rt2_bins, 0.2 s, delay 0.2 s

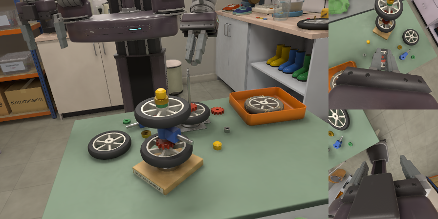R 349 -156 261, 0 0 -100, 0 -100 0, 94. L 393 284 210, 62 -18 -76, -29 -96 -1, 16. Camera 1057 308 394, -88 -16 -45, -13 99 -9

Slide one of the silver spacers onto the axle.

0 128 128 128 128 128 128 0 129 127 124 128 128 130 229
